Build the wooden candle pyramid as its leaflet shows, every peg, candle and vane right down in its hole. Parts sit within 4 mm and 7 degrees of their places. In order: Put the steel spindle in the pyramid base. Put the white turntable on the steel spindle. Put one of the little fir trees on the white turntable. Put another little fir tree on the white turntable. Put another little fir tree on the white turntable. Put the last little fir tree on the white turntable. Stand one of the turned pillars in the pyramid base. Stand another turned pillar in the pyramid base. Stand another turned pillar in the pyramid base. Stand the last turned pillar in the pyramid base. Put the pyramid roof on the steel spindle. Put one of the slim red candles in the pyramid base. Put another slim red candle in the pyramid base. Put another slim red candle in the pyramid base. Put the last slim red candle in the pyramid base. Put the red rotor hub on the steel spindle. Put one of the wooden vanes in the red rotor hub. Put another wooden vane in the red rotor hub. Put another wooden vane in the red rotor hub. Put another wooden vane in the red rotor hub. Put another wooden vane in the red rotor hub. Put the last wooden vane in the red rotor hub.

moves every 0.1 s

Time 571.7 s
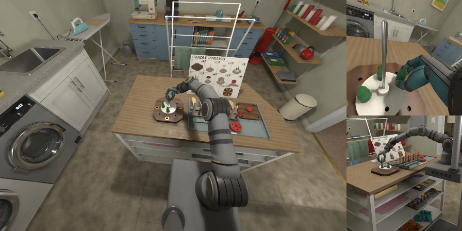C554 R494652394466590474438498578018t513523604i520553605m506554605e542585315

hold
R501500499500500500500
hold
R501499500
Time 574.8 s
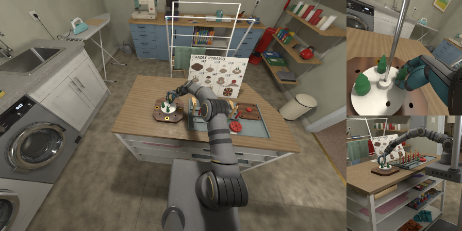C554 R494659394470593478437498577018t513523604i521554606m505555605e542587315

Rt501498500i500502500m500501500
Rt500498500i500502500m500502500
Rt500496500i500505500m500505500
Rt500495500i499507500m500507500
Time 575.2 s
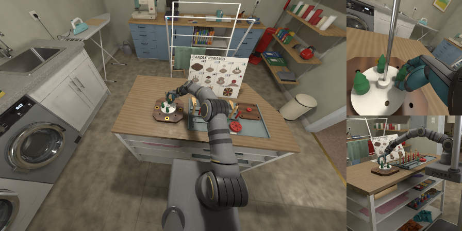C554 R494659394470593477437498577024t513520605i521557605m505557605e542587315

hold
Rt500498500
hold
R503493500
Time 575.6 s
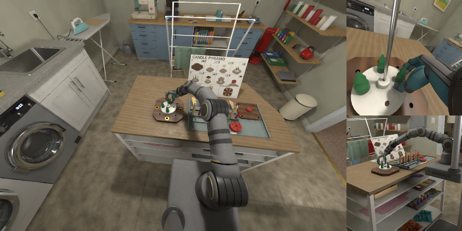C554 R494659394470593478437498577034t513516604i520562605m505563605e542587315

R506485501
R515471501500503500500
R526460500500508499500
R540455494501516497500
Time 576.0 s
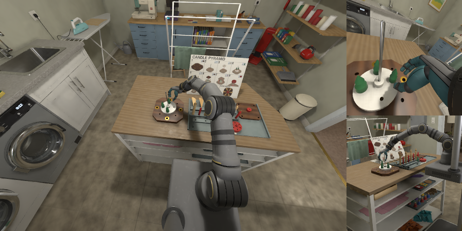C554 R499650394469593479440498580034t513516604i520562605m505563605e544580312

R550457488501523495500e507444464
R556459484501528494500
R558461483501530494500
R561465481500531494500
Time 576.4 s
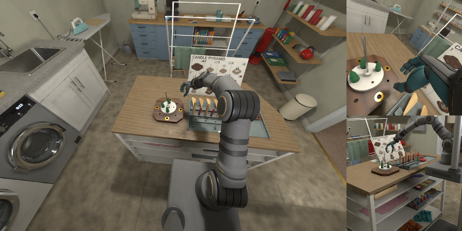C554 R522633389471595493475499597034t513516604i520562605m505563605e546560298

R562470479500532494500
R563477477499534494500
R564485476498535493500
R565494474497535493500
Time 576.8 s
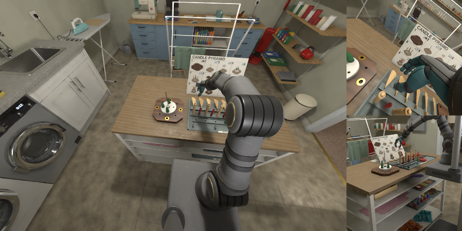C554 R546625381477597504519501598034t513516604i520562605m505563605e544550283

R565502473496535493500
R564509472496535493500
R563515471496535493500
R562518471495535494500
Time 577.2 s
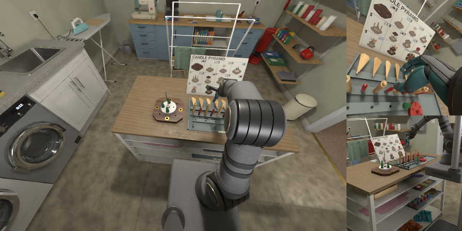C554 R570629370487599507561502580034t513516604i520562605m505563605e541547277

R562519471495534494500
R557523472495534494500e476514523
R550529473495533494500
R536537477495529494500
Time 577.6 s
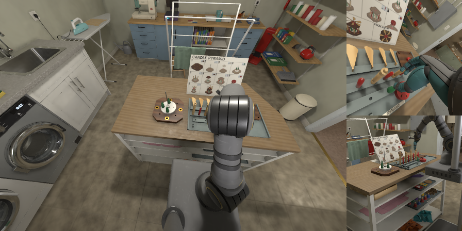C554 R590639359495600505589502546034t513516604i520562605m505563605e534551284

R522543481495525495500
R509539487496518497500
R503530491497512498500
R501517495
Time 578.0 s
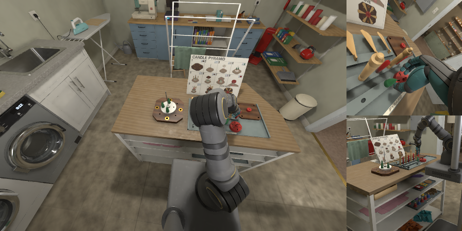C554 R594652354499600500597500526034t513516604i520562605m505563605e526561295

hold
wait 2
R500500501
hold
R500506501
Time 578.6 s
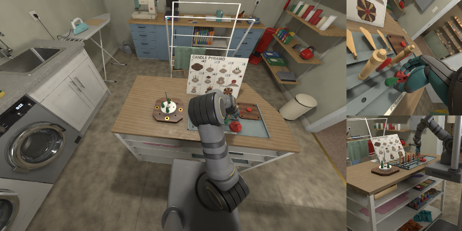C554 R594653354500600500597500525034t513516604i520562605m505563605e525563296

R500513501
R500522501499501500500
R500529501
R500528500
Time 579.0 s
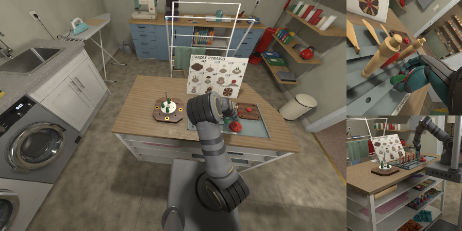C554 R594661354500600499597500524034t513516604i520562605m505563605e525567300

R501522499
R501512499
hold
hold
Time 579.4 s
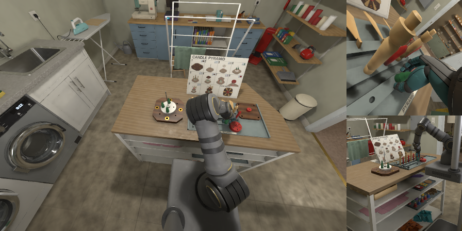C554 R594667354500600499597500524034t513516604i520562605m505563605e525570303

R501500500
hold
Rt499505500i500496500m501496500
Rt499506500i500495500
Ri500495500m500496500
Rt500505500i500495500m500496500
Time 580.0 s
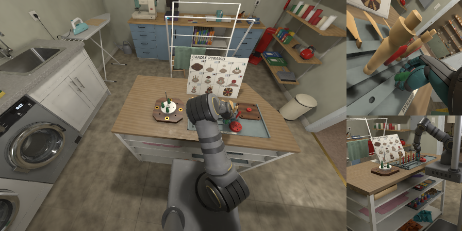C554 R594667354500600499597500524025t512521605i520558605m506559605e525570303

Rt500504500i500495500m500496500
Rt500504500i500495500m500496500
Rt500499500i500500499m500496500
Rt501503499i500498499m500499500
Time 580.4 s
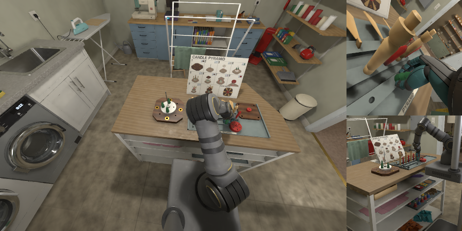C554 R594667354500600499597500524020t512522605i520555605m506555605e525570303

Rt501508498i500497499m500499499
Rt501510498m500499499
R500497500t501508498m500498499
R499489500i499495499m500496499
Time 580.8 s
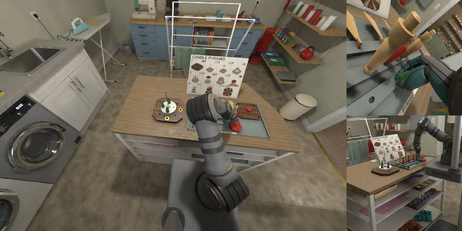C554 R594666354500600499597500524018t513525604i521555605m506556605e525570303

R491482498500498500500
R471479493500495500500
R452480487500491500500t501508498
R438482484499489499500t501509498i499495499
